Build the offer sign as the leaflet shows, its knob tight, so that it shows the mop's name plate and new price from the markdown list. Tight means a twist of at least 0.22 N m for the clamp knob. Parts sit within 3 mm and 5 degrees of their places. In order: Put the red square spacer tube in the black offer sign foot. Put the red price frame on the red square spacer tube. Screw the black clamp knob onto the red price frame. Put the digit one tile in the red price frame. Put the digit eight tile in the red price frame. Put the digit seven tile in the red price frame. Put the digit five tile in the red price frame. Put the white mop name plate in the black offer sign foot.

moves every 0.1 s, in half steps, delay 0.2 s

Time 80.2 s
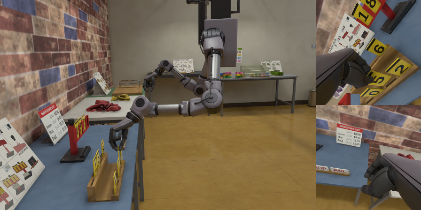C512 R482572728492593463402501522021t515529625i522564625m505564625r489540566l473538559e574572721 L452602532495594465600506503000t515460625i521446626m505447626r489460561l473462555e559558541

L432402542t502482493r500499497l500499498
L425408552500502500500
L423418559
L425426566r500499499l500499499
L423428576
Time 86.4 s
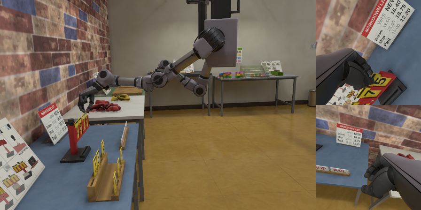C512 R482572728492593464402501522021t515529625i522564625m505564625r489540566l473538559e574572721 L397578614493594466600504491006t515464625i521442625m505444626r488457556l472460551e505541616

L582468472535506493500t500510499i501489500m500489499r500502507l501502506
L598472465541508493500t500511500i501488500m500489500r500501505
L609474460545508492500t500511500i501489500m500489500r500500504l500500503
L613482455545508489500t500512500i501489500m500489500l500500502
L616490453544510488500t500512500i501489500m500489500
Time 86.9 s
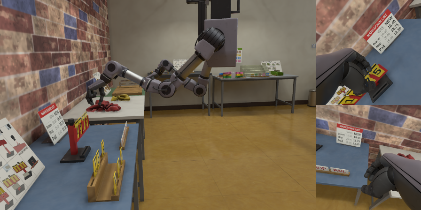C512 R482572728492593463402501522021t515529625i522564625m505564625r489540566l473538559e574572721 L415569610495600493599504487030t515475624i523429625m505431625r489460564l473462557e515555607

L613502455541510488500t500511500i501490500m500489500
L606514463535508488500i501494500m500493500
L585524472527506490500i500498500
L558528482518504493500
L530518490
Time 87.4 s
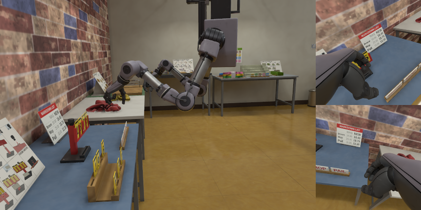C512 R482572728492593463402501522021t515529625i522564625m505564625r489540566l473538559e574572721 L448569600505595531598501480063t515492624i524413625m505414625r489460566l473462559e540565562

L509506497
L500502500
hold
B501500501
B505502508
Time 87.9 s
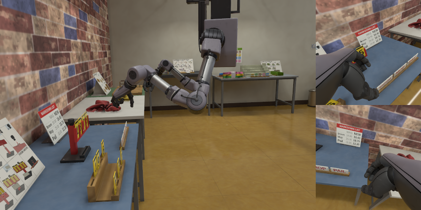C512 R482572728492593464403501522021t515529625i522564625m505564625r489540566l473538559e574572721 L454572598508593536598500478064t515493624i524414625m505414625r489460566l473462559e545563555

B513504521
B523507535
B532510548
B540512559
B544514566
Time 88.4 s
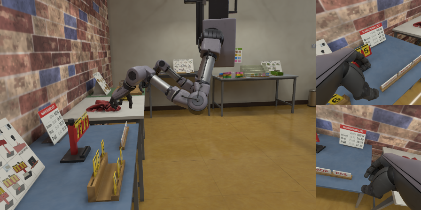C512 R472572721495593463401501517021t515529625i522564625m505564625r489540566l473538559e565572719 L452572590506593537599500484064t515493624i524414625m505414625r489460566l473462559e545563552

B547515571
B547516572
B546515571
B542514565
B537512557
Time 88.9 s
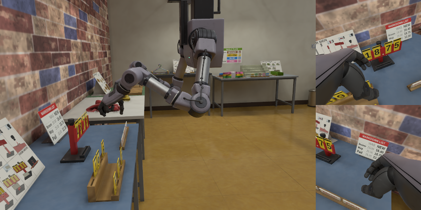C512 R432572685504593463400501491021t515529625i522564625m505564625r489540566l473538559e522572706 L445572552496593537600500510064t515493624i524414625m505414625r489460566l473462559e545563539

B530509546
B521506533
B512504519
hold
hold
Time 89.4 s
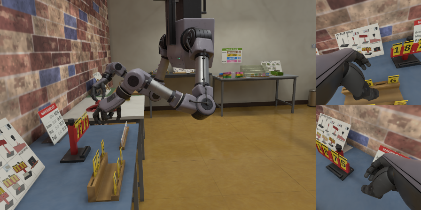C512 R407572649511593465404501471021t515529625i522564625m505564625r489540566l473538559e492572688 L447572522489593536596500529064t515493624i524414625m505414625r489460566l473462559e548563529

hold
hold
hold
hold
hold
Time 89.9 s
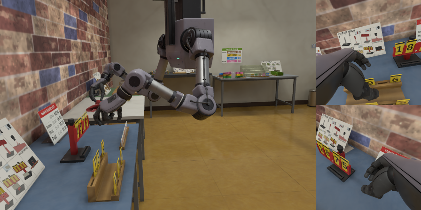C512 R407572647512593465404501471021t515529625i522564625m505564625r489540566l473538559e491572687 L447572520489593536595500530064t515493624i524414625m505414625r489460566l473462559e548563528

R521522510500504500500
R545548520499508501500
R569574530499510501500
R582586537497514503500
R586590539499516504500
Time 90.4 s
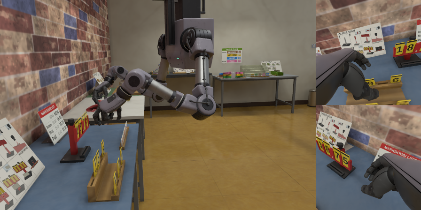C512 R413579650509593464403500474021t515529625i522564625m505564625r489540566l473538559e498574690 L447572520489593536595500530064t515493624i524414625m505414625r489460566l473462559e548563528

R589594539499516504500
R587596537497516503500
R580596536497516503500
R561582527499514504500
R537562514500510503500
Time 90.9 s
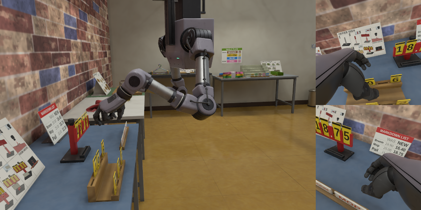C512 R436604660501592461401497489021t515529625i522564625m505564625r489540566l473538559e535572700 L447572520489593536595500530064t515493624i524414625m505414625r489460566l473462559e548563528

R514534506
R503512503500502500500
hold
hold
R499522496
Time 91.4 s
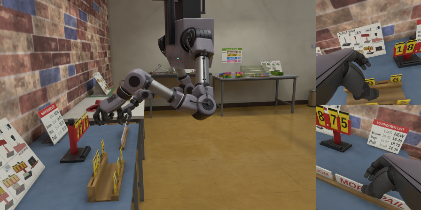C512 R443615664497592461400495495021t515529625i522564625m505564625r489540566l473538559e548568700 L447572520489593536595500530064t515493624i524414625m505414625r489460566l473462559e548563528

R497542494t500503500i500498500m500498500
R499542496t500507500i500495500m500495500
R501530499
R501518501t500506500i499495500m500495500
Rt500505500i499495500m500495500
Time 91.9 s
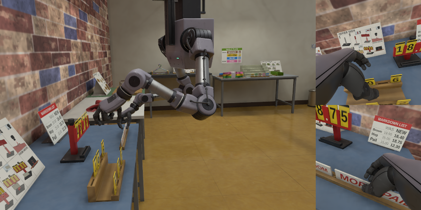C512 R443623663498592461400495495014t515533625i522562625m505561625r489540566l473538559e548569698 L447572520489593536595500530064t515493624i524414625m505414625r489460566l473462559e548563528

Rt500505500i499495500m500495500
Rt500505500i499494500m500495500
Ri499494500m500495500
Rt501506498i500497499m500498499
Rt502514495i500495497m500496497r500500498l500500498
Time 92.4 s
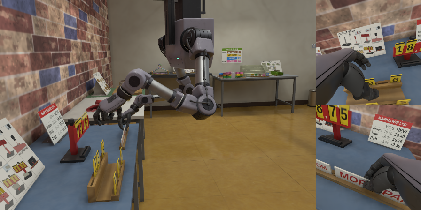C512 R443624663497592461400495495002t515539625i521555626m505555626r489540566l473538559e547569698 L447572520489593536595500530064t515493624i524414625m505414625r489460566l473462559e548563528

Rt503522491i499492495m500493495r500500497
R500496500t503522491i499490495m500491495l500500497
R500478500i499489495r500500497
R496458499r500500497l500500498
R479456490i499489496l500500498
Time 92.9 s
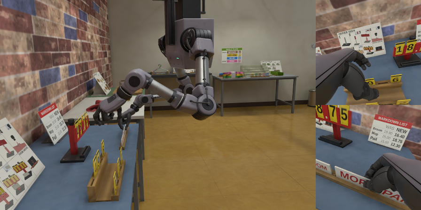C512 R443622663497592461400495495000t515541624i521555625m505555625r489540563l473538556e548568698 L447572520489593536595500530064t515493624i524414625m505414625r489460566l473462559e548563528

R455464477r500500497l500500498
R424476460
R399490448t502520492r500501497l500501498
R386500444
R386506444
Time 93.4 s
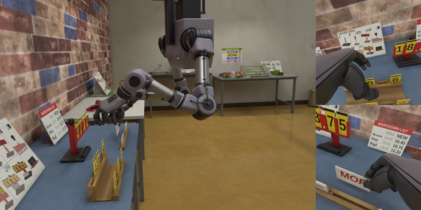C512 R431614657498592461400495495000t515541624i521555625m505555625r489540559l473538554e539572693 L447572520489593535595500530064t515493624i524414625m505414625r489460566l473462559e548563528

R386514444r500501498l500501498
R396520448
R418528460
R446532474
R477522489
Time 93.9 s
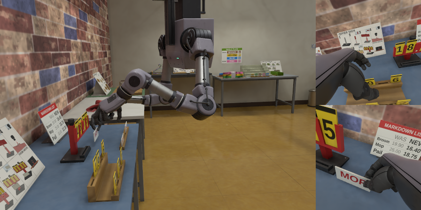C512 R399619641498592461400496494000t515541624i521555626m505555625r488542556l472539551e504575674 L447572520489593535595500530064t515493624i524414625m505414625r489460566l473462559e548563528

hold
hold
R501502501
hold
R501508501499500501500t503521491i499488495m500490495r500501500l500501500
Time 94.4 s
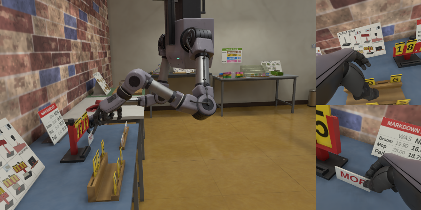C512 R396622639498592461400495495000t515541624i521555626m505555625r488542556l472539551e501574673 L447572520489593536595500530064t515493624i524414625m505414625r489460566l473462559e548563528

R504514501497500503500
R504516501499498504500
R504516501499498504500t502516494i499491497m500492497
R501510501t501505498i500497499m500497499
R501506501t500499500i500501500m500501500
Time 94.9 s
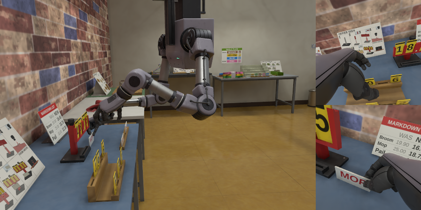C512 R396624640496591460400493494000t515541624i521555625m505555625r488543556l472540551e502575673 L447572520489593536595500530064t515493624i524414625m505414625r489460566l473462559e548563528

hold
Ri500501500m500501500
Rt500499500i500501500m500501500
Rt500497500i500503500m500503500
Rt500493500i501506500m500507500r500498503l500499502
R500500500499500499500i500504500m500505500r500498506l500499504
